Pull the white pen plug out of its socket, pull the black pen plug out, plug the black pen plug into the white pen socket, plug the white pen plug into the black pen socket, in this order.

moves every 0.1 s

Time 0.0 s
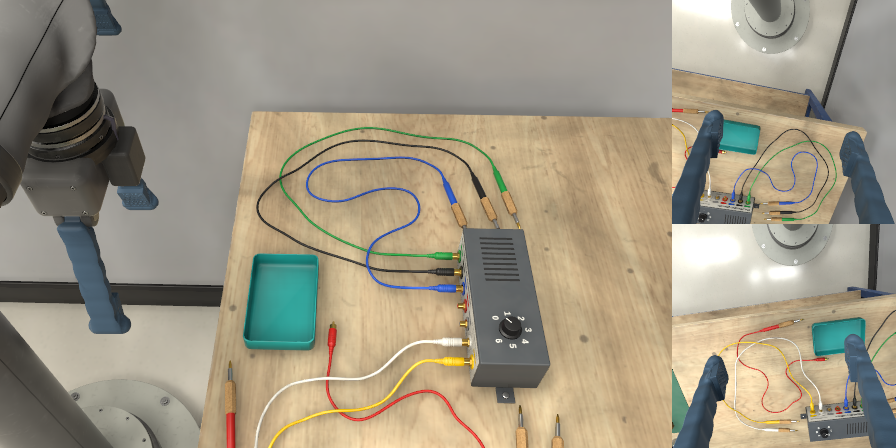C552 R445622334500600500500500600124e423576255 L423618402500600500500500600124e426582480

R500500500500500500460 L500500500500500500460
R503502501500500500460 L503502500500500500460
R507506501500500499460 L508505499500500499460
R516513503500500497500 L519512497500500497500
R526520505500500494460 L531519495500500495460
R538528508500500492460 L544526493500500494460
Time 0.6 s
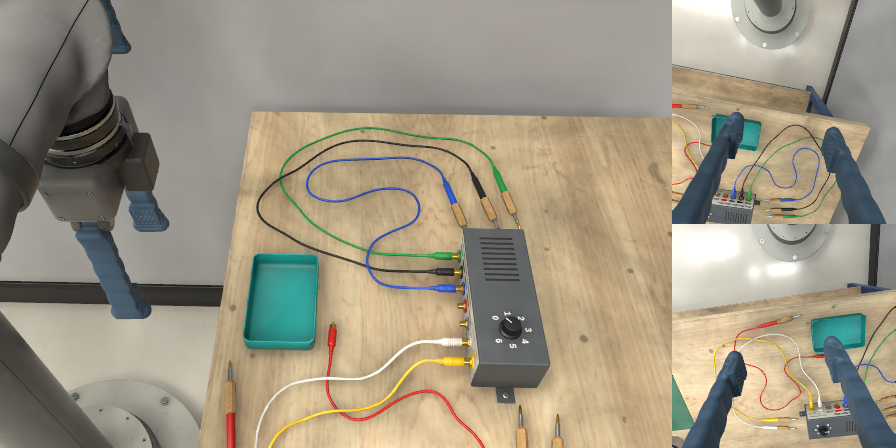C552 R449626335503600500500500600080e424578256 L427621401502600500500500600084e426583480

R547535510500500490460 L554532492500500493460
R553540510500501489460 L560536492499501492460
R555541511500501489473 L562538491499501490469
R556542511500501488500 L563538491499501490500e511522494
R556542511500500488500 L563538491500500490500e512523492
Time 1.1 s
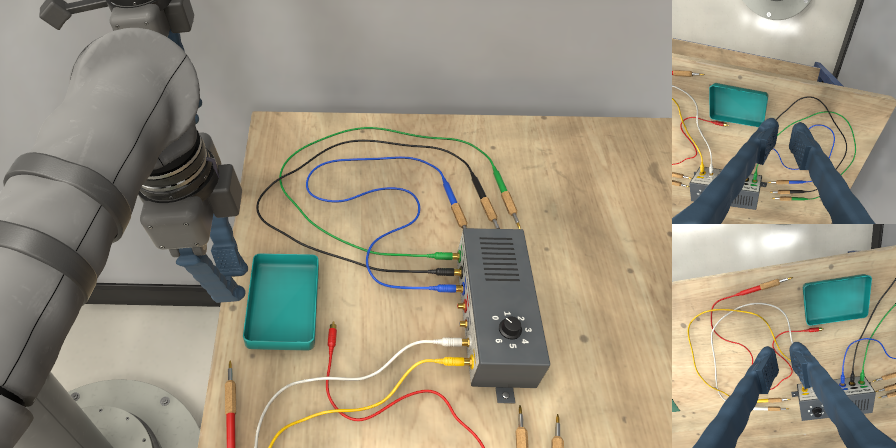C552 R469641339516599500501500600014e430585261 L450635398512599500501500600013e430589478

R557543511500500488500 L563538491500500490500e513524490
R557542511500500488500 L563538491500500490500
R557542512500500487500 L563538491499501490500
R557542511500500487500e515532518 L564538491499501490500
R556542511500501487500e514533519 L564538491499501489500
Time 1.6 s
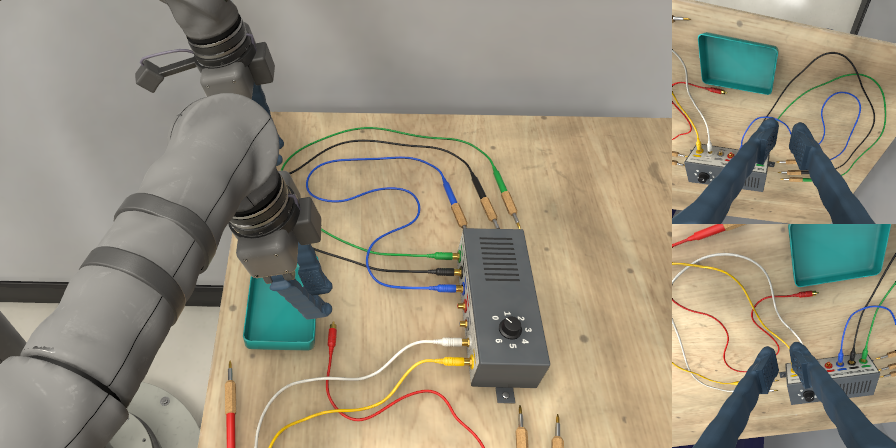C552 R491657344531595499502500600014e437596268 L475650395524597500501500600013e435598474

R556542511500500488500e513534521 L564538490499501489500
R556542511500500487500e512534523 L564538490499501489500
R556542512500500487500 L563538490499500490500
R554540511500500488500 L563538491500500490500
R549536510500500489500 L563538490500500490500
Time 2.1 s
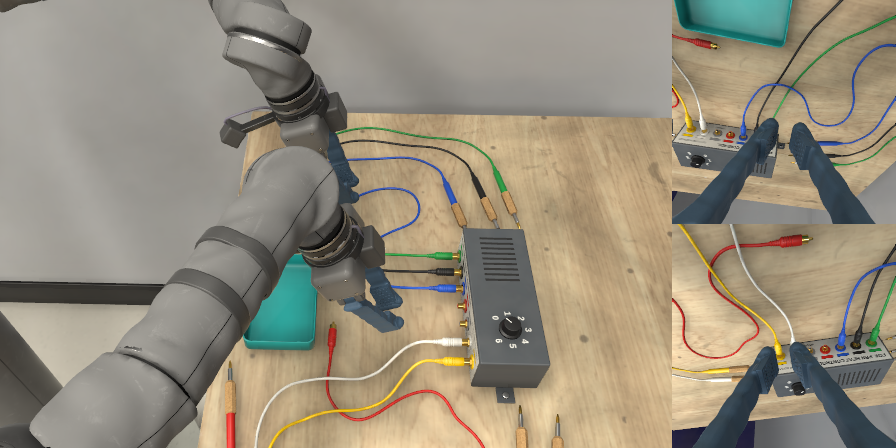C552 R513674349545589499502500600014e442609278 L501665391536593499502500600013e440608466

R539529507500500491500 L560536491500501490500e510521477
R529521506500500493500 L556533492499501491500e509519478
R518513503500500495500 L546526494499501492500
L533520495499500494500
L521512496
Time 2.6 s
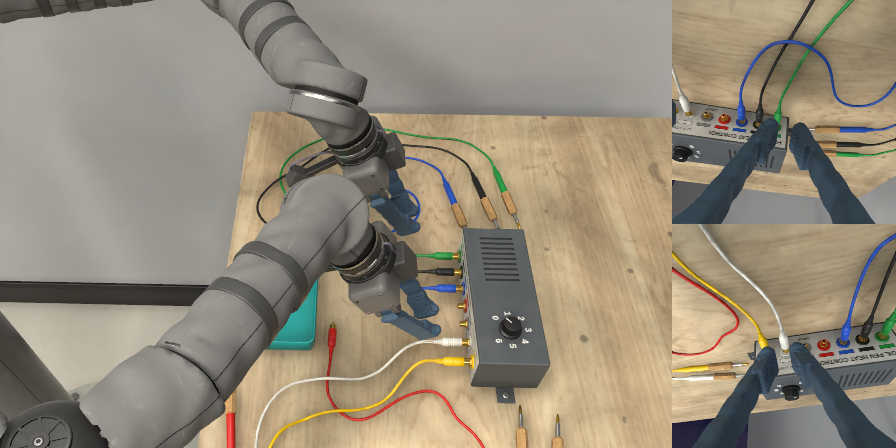C552 R525683351552585499502500600014e443616284 L522678389545589499503499600013e444616457

hold
hold
hold
hold
hold
R504504500
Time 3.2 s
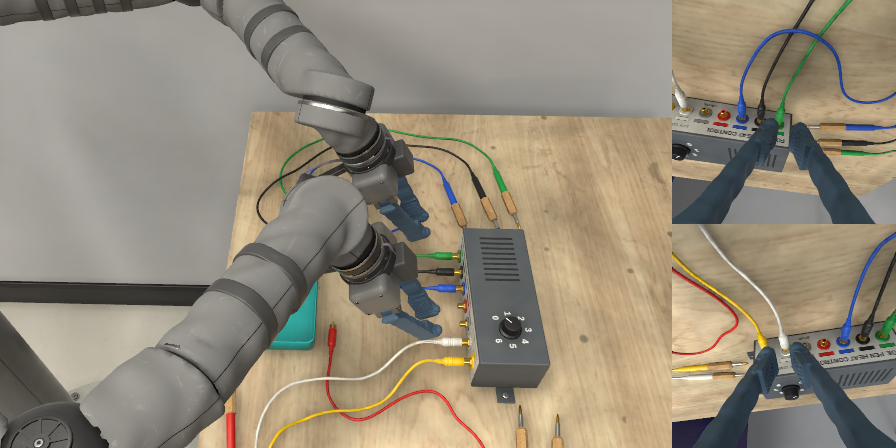C552 R525683351553585499502500600014e443616284 L524679388547588499502500600013e444617456

R508509500
R513516499500501500500
R516520499
R516521499
R515519499
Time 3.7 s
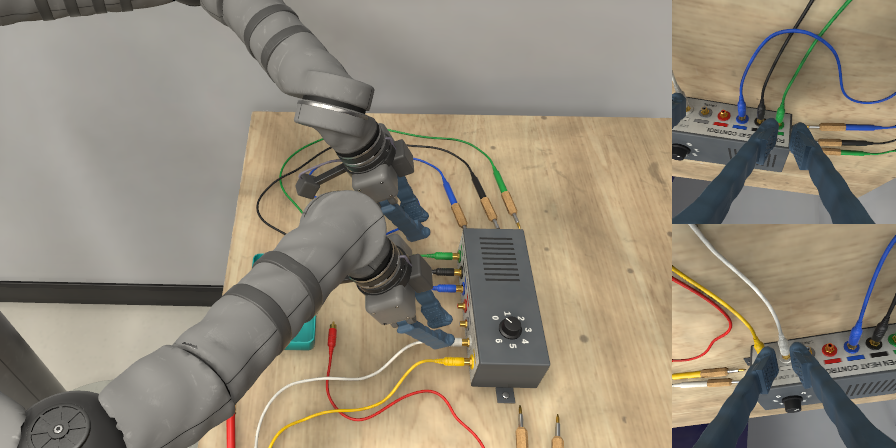C552 R530689351552585498503500600014e444620288 L524679388547588499502500600013e444617456

R512518500
R510516499
R509514499
R508512499
R505508500
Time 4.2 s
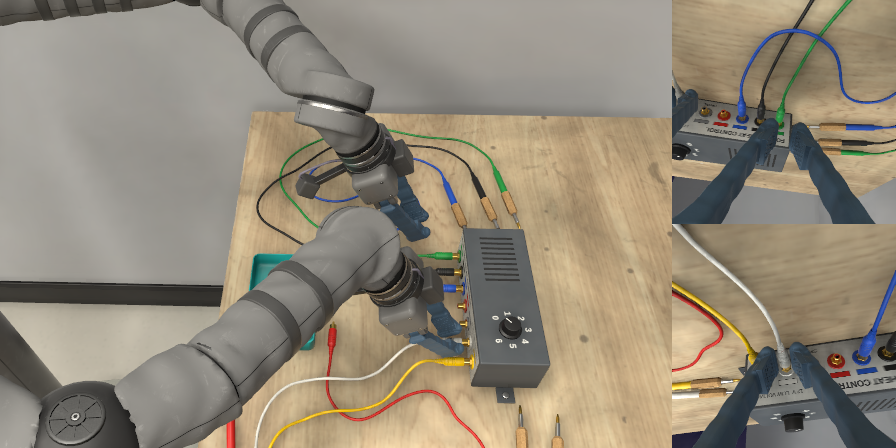C552 R534695351553585498503500600014e444624292 L524679388547588499502500600013e444617456

R503504500
hold
R500501500500500500486
hold
hold
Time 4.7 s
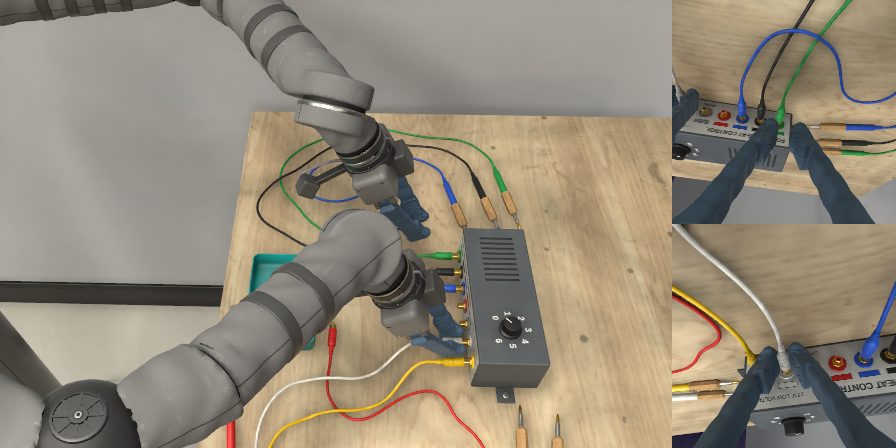C552 R535696351553585498503500600010e444625292 L524679388547588499502500600013e444617456

R500500500
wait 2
R498500500
R496500501
R494500502
R491500502 L500500500
R485500502 L502502497
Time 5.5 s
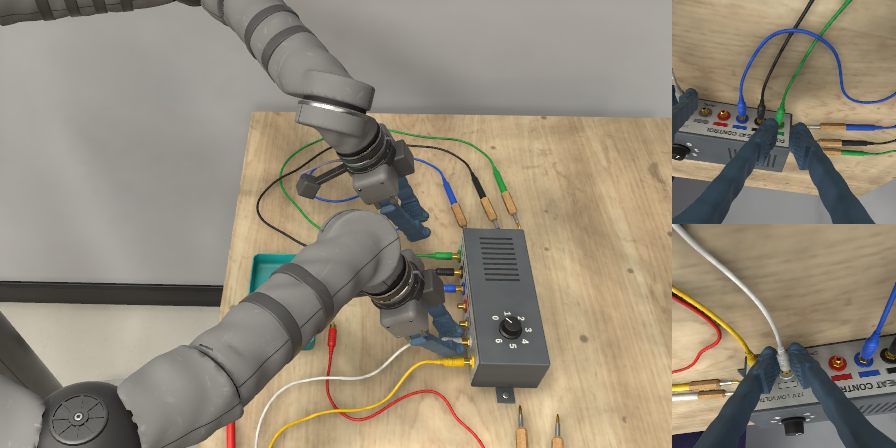C552 R534696351553585498503500600010e444625292 L524680388547588499502500600013e444617456

R480499501e497500486 L504504493
R476496501 L507507489
R478491498500500500500 L509508486
R481482495 L509509486e505501483
R486474488 L509509485e505497482
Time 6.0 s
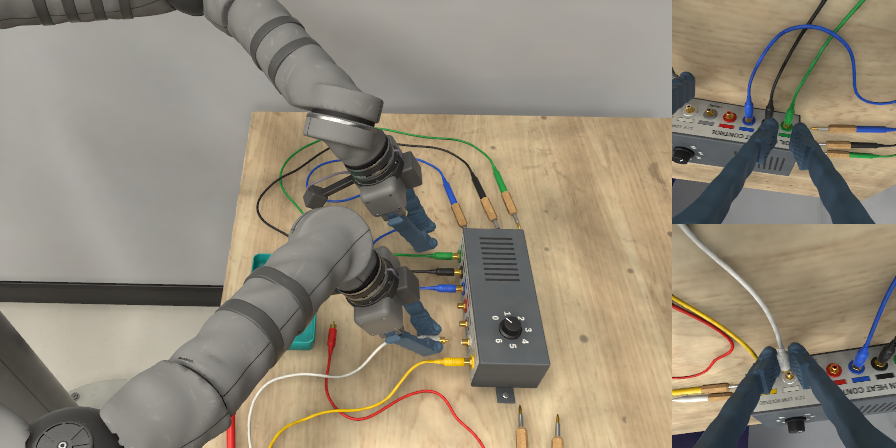C552 R526694351553585498503500600010e443623285 L527682384546589499502500600013e445618451

R492476473 L508508486e504497483
R495483458 L508507488e504499485
R497491444 L505504492
R497496438
R497498439
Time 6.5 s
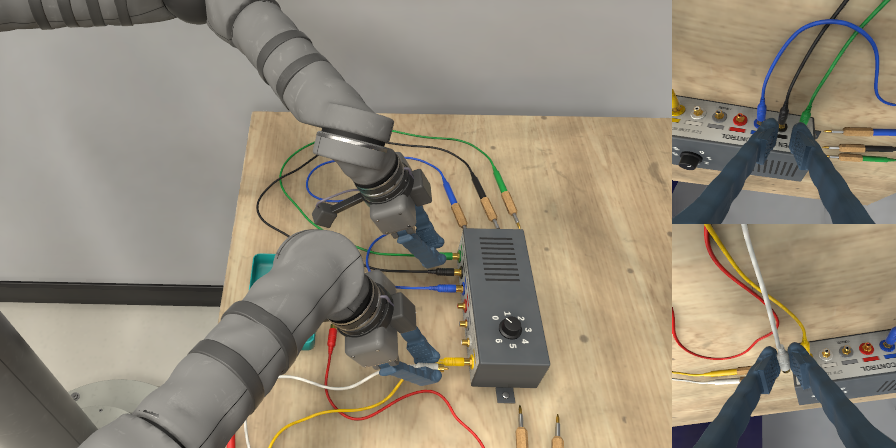C552 R524687335553585498503500600010e439619270 L530684380547589499502500600013e447618445

R497498444
R498498456
R498499468
R499499482
hold
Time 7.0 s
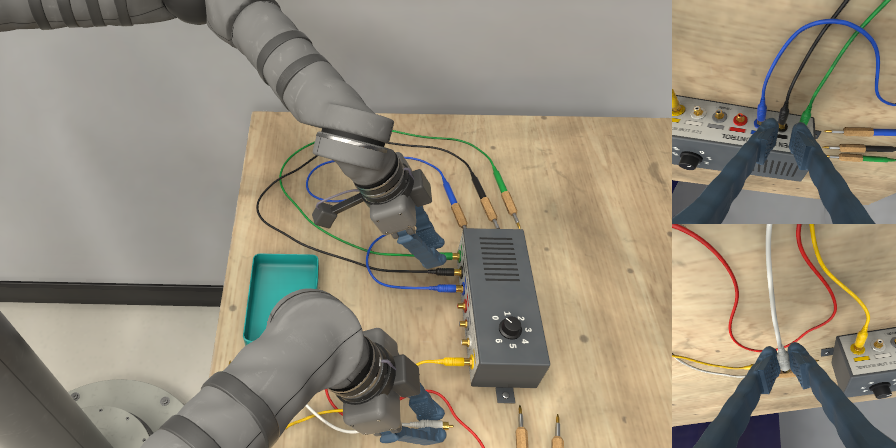C552 R523686317553585499503500600010e432618258 L530684380547588499502500600013e447618445

hold
hold
L502504499
L504509499
L507515499
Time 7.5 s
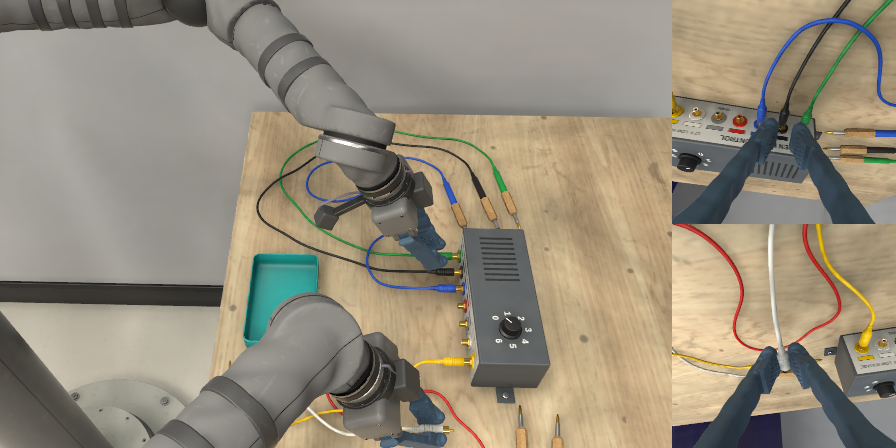C552 R523686317553585498503500600010e432618257 L530686380547588499502500600013e447618445

L508519499
L508519499
L508518499
L508515500
L507514500
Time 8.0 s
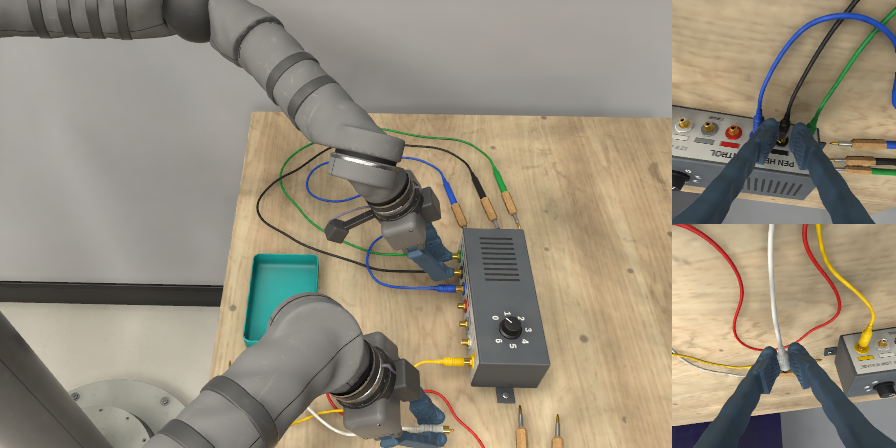C552 R523686317553585498503500600010e432618258 L534693380546589499502500600013e447622441

L506513500
L506511500
hold
hold
hold
L500501500500500499487
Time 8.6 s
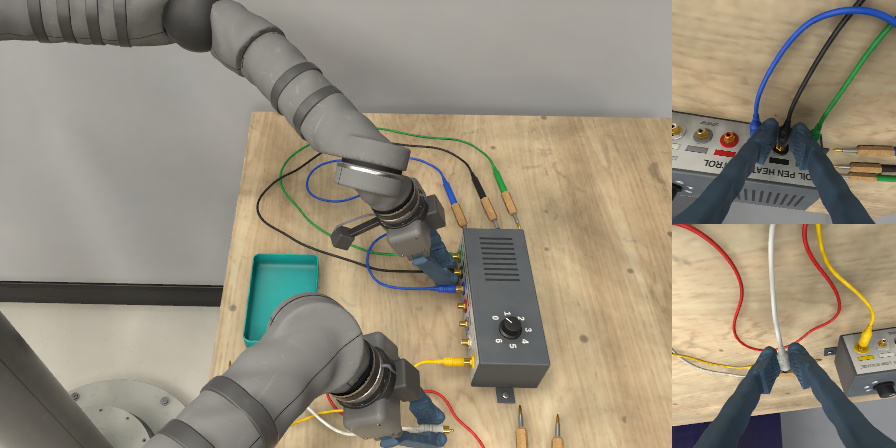C552 R523686317553585498503500600010e432618258 L535696380547588499502500600013e447625439

hold
hold
hold
hold
hold
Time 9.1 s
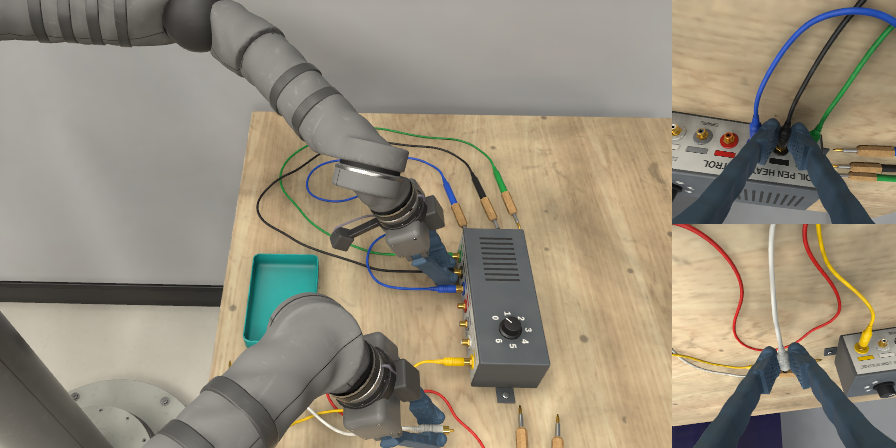C552 R523686317553585498503500600010e432618258 L535696380547588499502500600010e447625439

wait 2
L498500500
L496501499
L493501499
R500500500 L491501499
L486500500
L482500501
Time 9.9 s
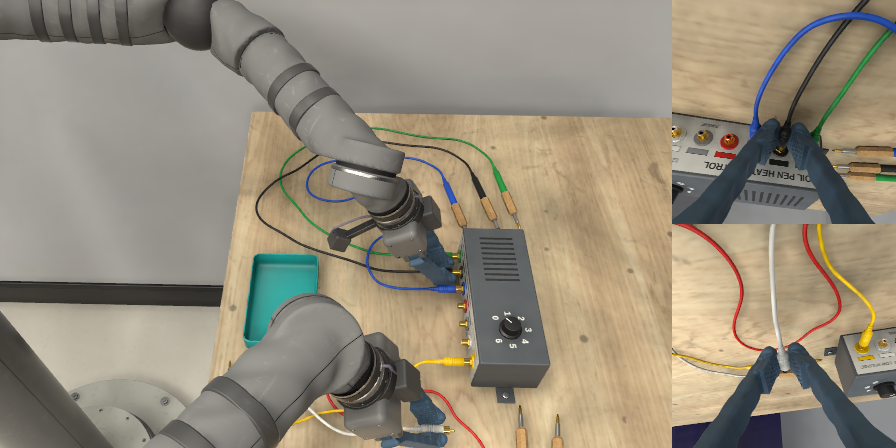C552 R523686317553585498503500600010e432618258 L534697380548588499502500600010e447625441

L478497501
L478493501
L481484498
L485477492500500501500
L492477478
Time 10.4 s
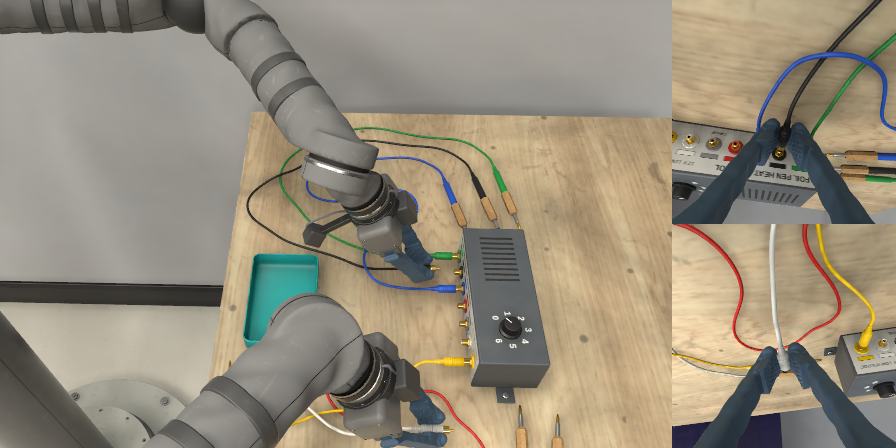C552 R523686317553585498503500600010e432618258 L526693379548588499503500600010e446622446

L494484463e506493472
L497491449e507499457
L497497442
L498501443
L498505449
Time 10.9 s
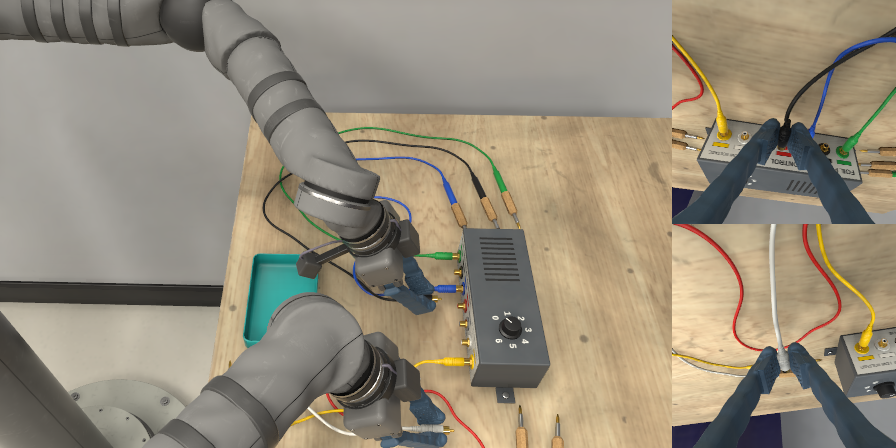C552 R523686317553585498503500600010e432618258 L525689361547589499502500600010e449620431

L501513463
L504520477
L507521489
L510518496
L512511499
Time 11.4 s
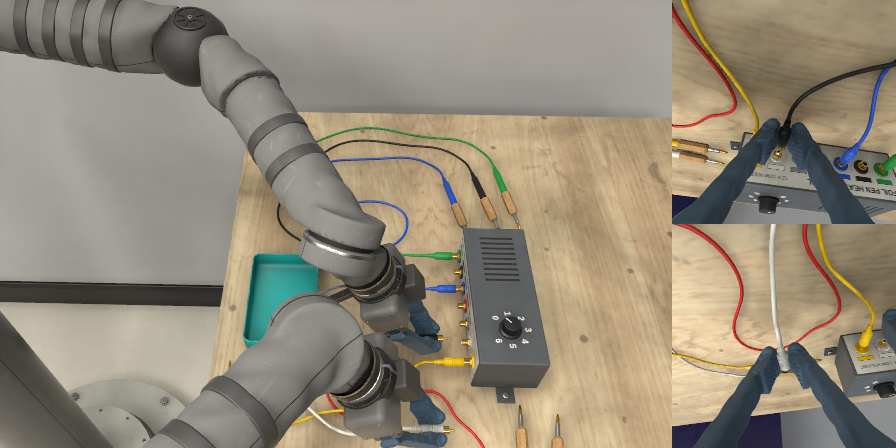C552 R523686317553585498503500600010e432618258 L526695351547588499502500600010e448624419

L513506500
hold
L505501500
hold
hold
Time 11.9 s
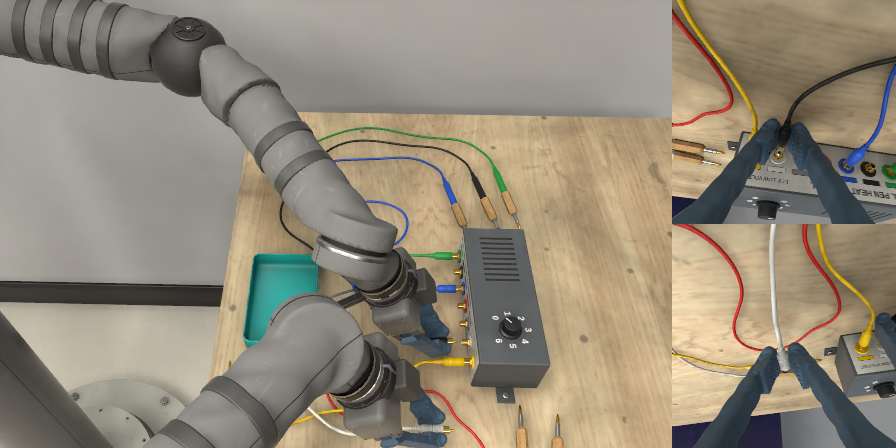C552 R523686317553585498503500600010e432618258 L530697351547588499502500600010e448625416

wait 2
L502500499
L505500499
L507500499
L508500499
L509499500
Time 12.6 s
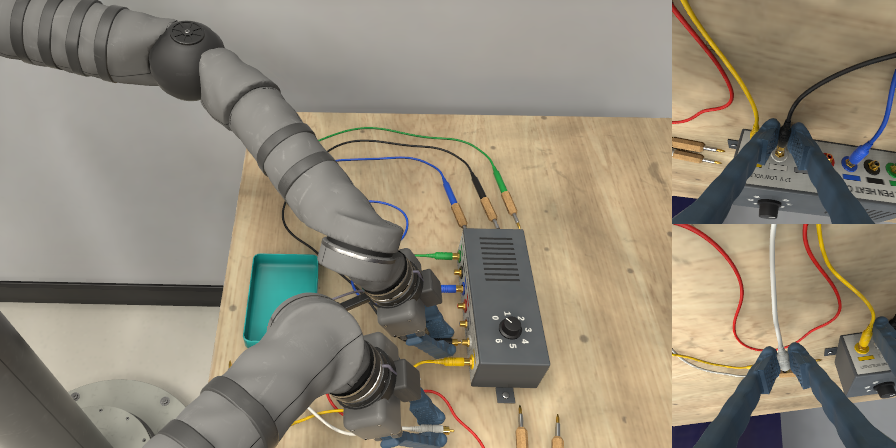C552 R523686317553585498503500600010e432618258 L531697351547588499503500600010e447625414

L510499501
L511498501
L512498502
L513498503
L514498503
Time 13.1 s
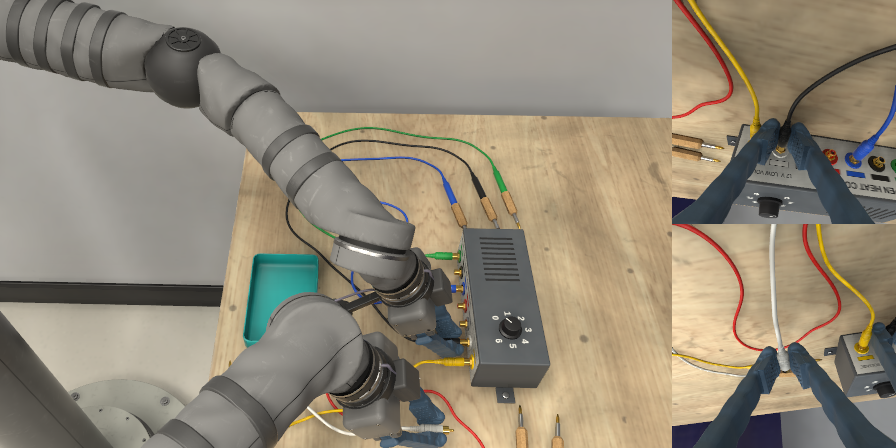C552 R523686317553585498503500600010e432618258 L534696351546589499503500600010e447625411

hold
L511498503
L510498503
hold
hold
L504499501
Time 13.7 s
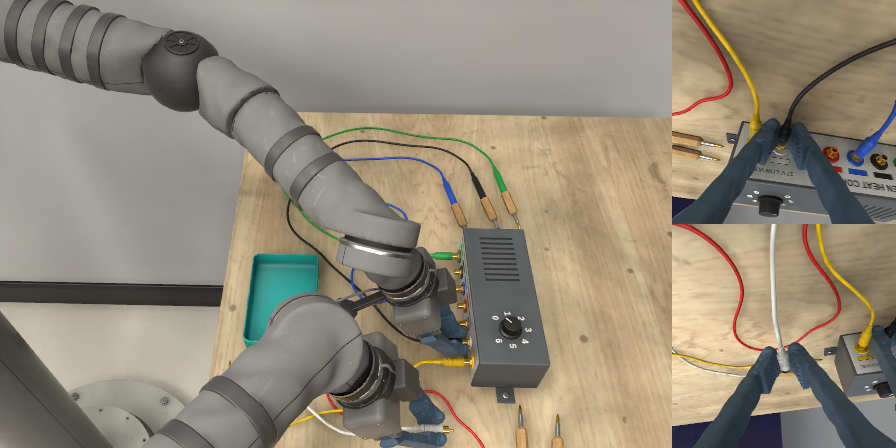C552 R523686317553585498503500600010e432618258 L535696351545589499503500600010e447626409

L500500499
L499500499
hold
hold
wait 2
L498500499500500500510
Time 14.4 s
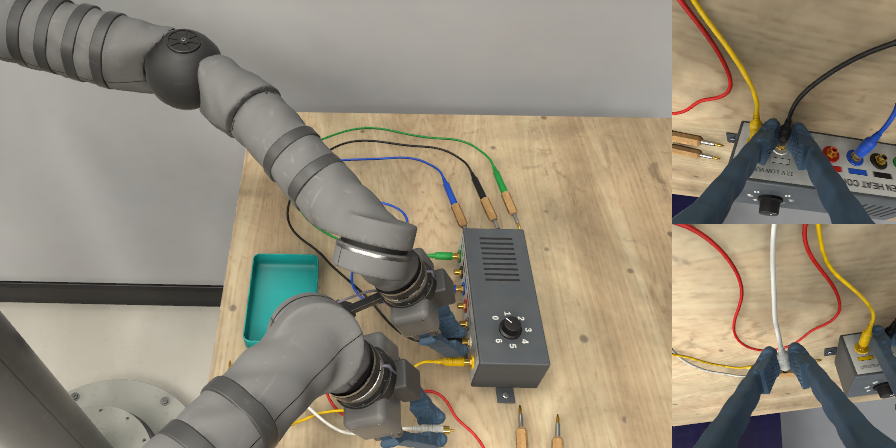C552 R523686317553585498503500600010e432618258 L535696351547588499502500600010e447626410

L498500499500500500503
L497498499
L495493499
L491485500
L488477500
R500500503 L484470503500500500540e505484523
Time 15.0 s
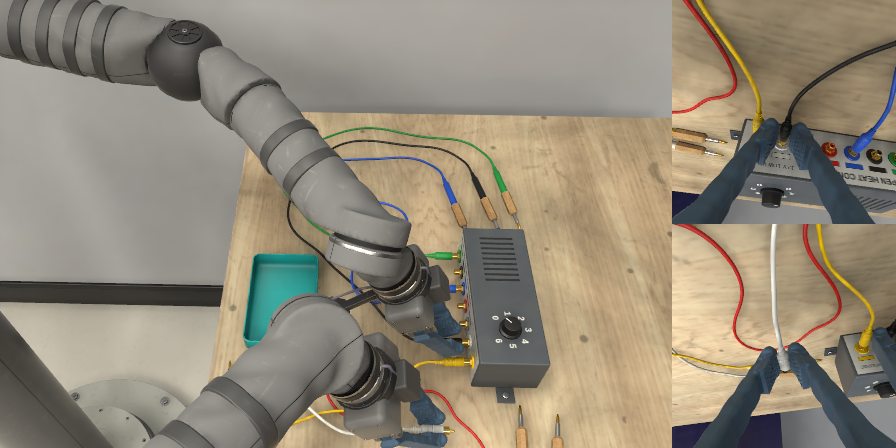C552 R523686317553585498503500600010e432618257 L533693350547588499503500600013e448623413

R500500509 L481466506500500500540
R501500521 L481469518500500501540
R502500535 L485474533500500501540
R503500547e518504534 L490481549500500501538
R503501558 L494486561
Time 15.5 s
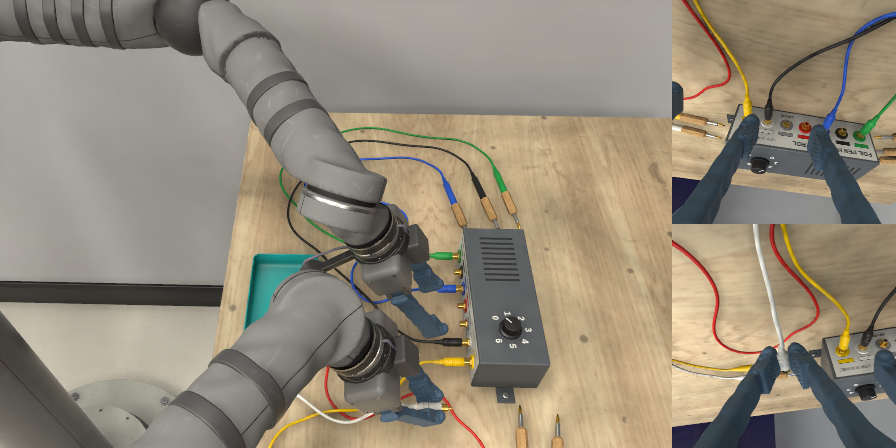C552 R524686326553585498503500600010e436618264 L526681358547588499503500600053e449616428

R503501563 L496489566
R503500566 L497490568
R503500566 L497491569e487495561
R503500567 L497491569e484497559
R503500567 L497490569
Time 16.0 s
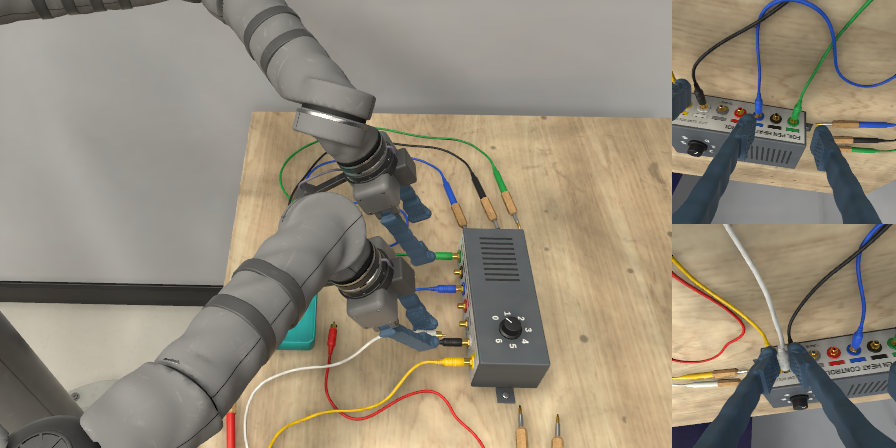C552 R524687351553585498503500600010e443619285 L524677385547588498503500600060e445613454

R503501567 L497490568
R503502564e506498562 L497491565
R503504559e503498559 L498492559
R504509547 L498493548
R504517531 L499495535
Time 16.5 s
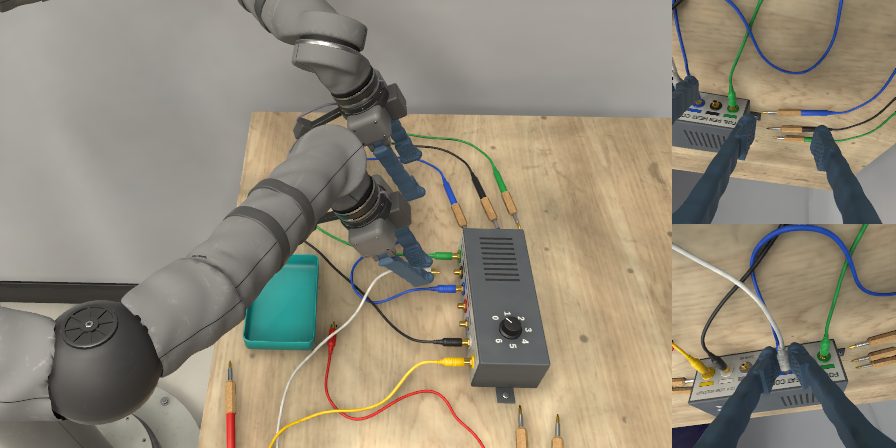C552 R525688376553585498503500600010e445618309 L523673410547588498503500600060e436611473

R506523516 L499497522
R509523506
R511518502
R513510500
R511505499
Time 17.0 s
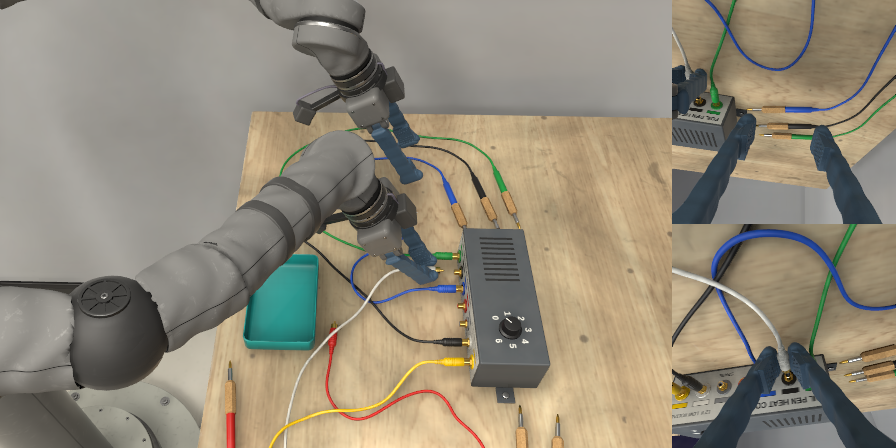C552 R529696380553585498503500600010e444624317 L523673416547588499503500600060e434611476

hold
R504500499
hold
hold
hold
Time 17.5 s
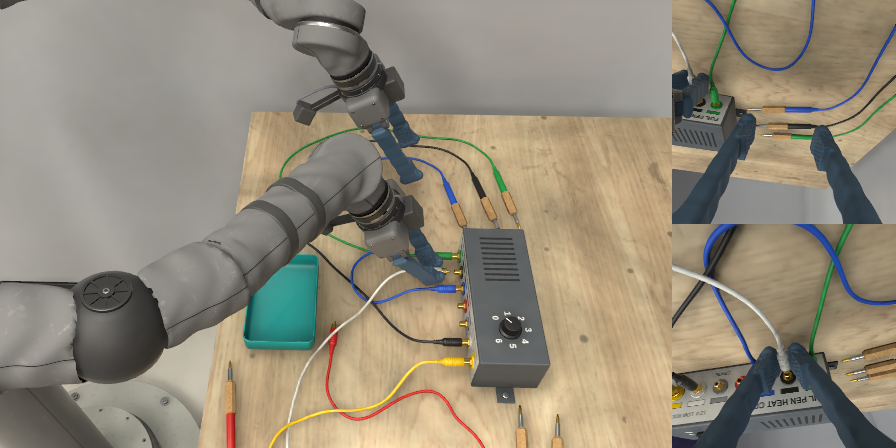C552 R531696380553585498503500600010e444624318 L523673416547588499503500600060e434611476

R500500500
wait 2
R501500500
R504501500
R506501500
R507501500
R508500499
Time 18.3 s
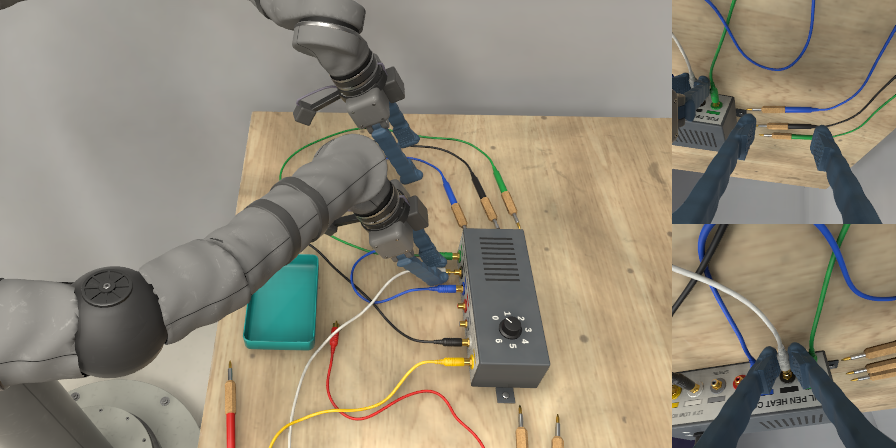C552 R533696380553585498503500600010e444625320 L523673416547588499503500600060e434611476

R509499498
R511499497
R511499497
R512498496
R514498495
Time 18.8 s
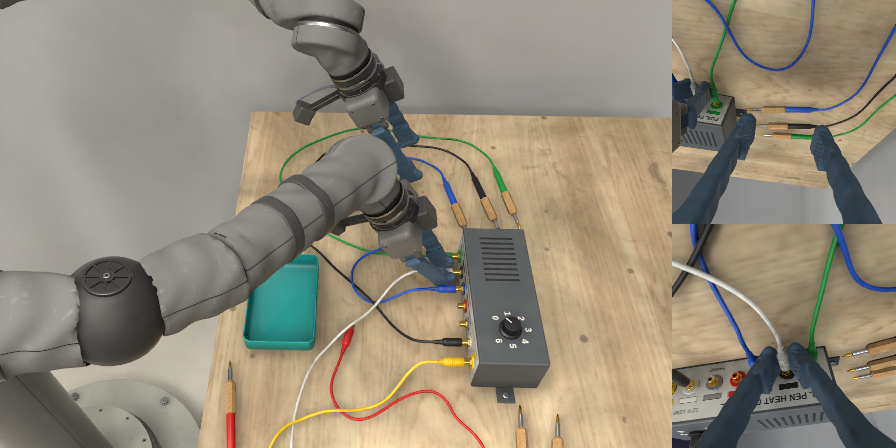C552 R535696380552585499503500600010e443625323 L523673416547588499503500600060e434611476

R513498495
hold
R510498496
hold
hold
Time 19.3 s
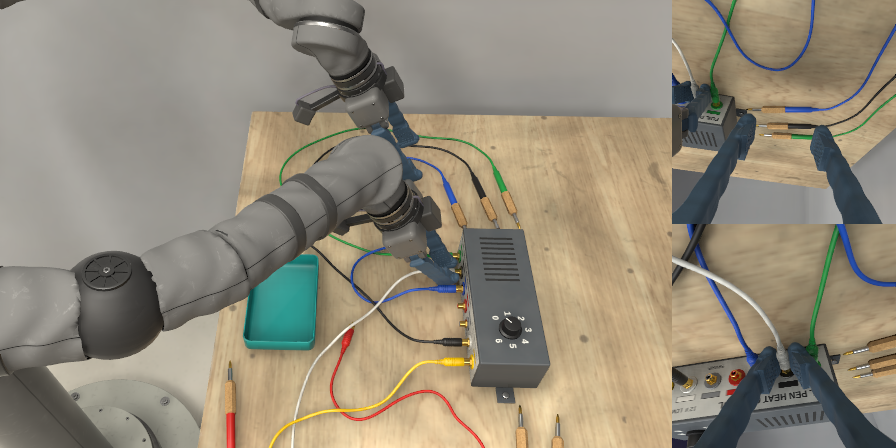C552 R536696380551586499503500600010e443625324 L523673416547588499503500600060e434611476

hold
R504499499
R499500501
R498500501
hold
hold
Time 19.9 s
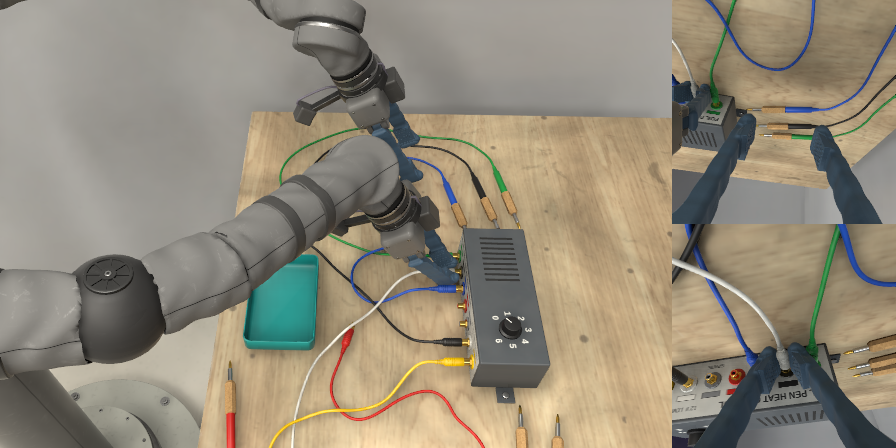C552 R536696380553585498503500600010e443625323 L523673416547588499503500600060e434611476

hold
hold
R500500500500500500500
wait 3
R500500500500500500510
R500500500500500500503
R499498500
R495494501
R491487502500500500540
R487479502500500500540
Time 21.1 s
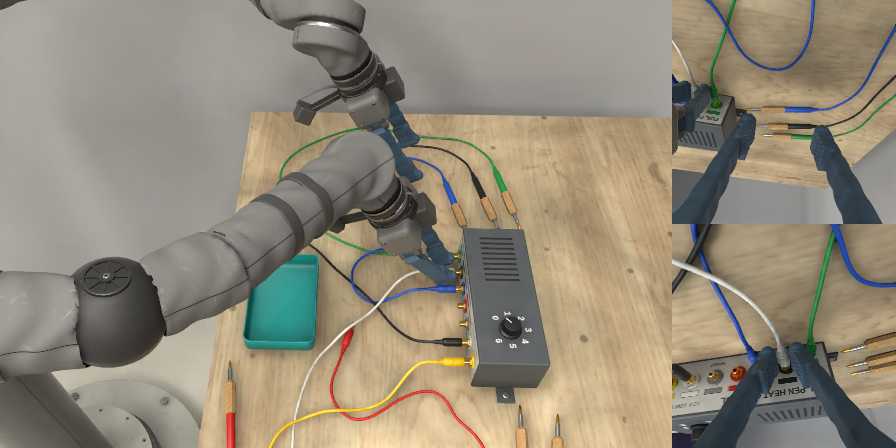C552 R535694380553585498503500600013e443624322 L523673416547588499503500600060e434611476

R483471501500500500540
R478464500500500501540
R475458499500500501528
R473456500
R475459500
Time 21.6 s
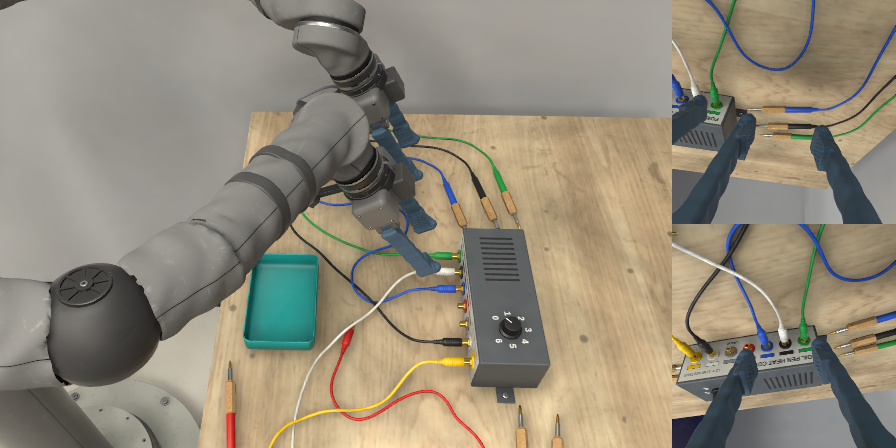C552 R526679380553585499503500600060e445613313 L523673416547588499503500600060e434611476

R480468500
R487478500
R493488500
hold
hold
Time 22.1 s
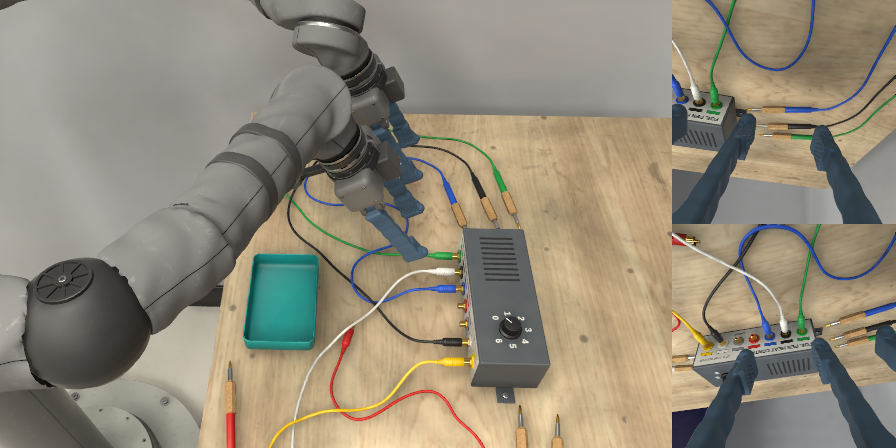C552 R521671380553585498503500600060e446606309 L523673416547588499503500600060e434611476

hold
hold
hold
hold
hold
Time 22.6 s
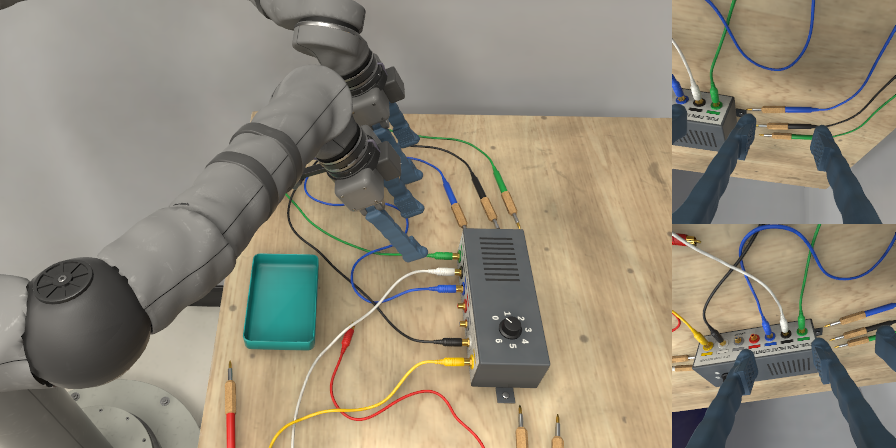C552 R521671380553585498503500600060e446606309 L523673416547588499503500600060e434611476

hold
hold
hold
hold
hold
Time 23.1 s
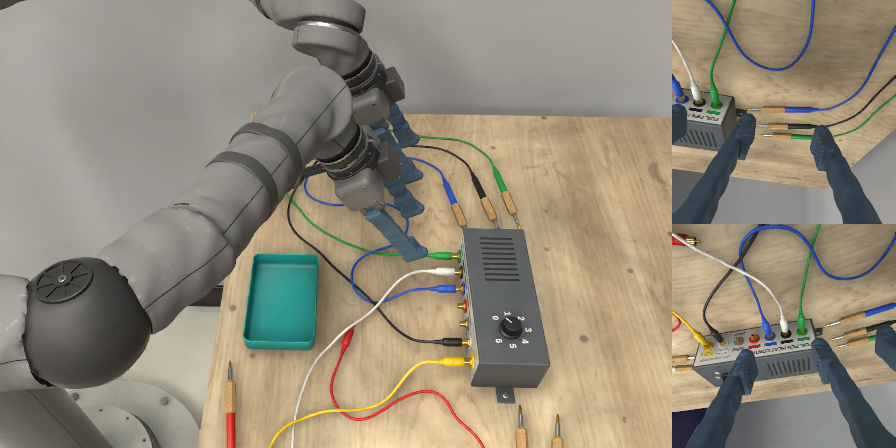C552 R521671380553585498503500600060e446606309 L523673416547588499503500600060e434611476

done
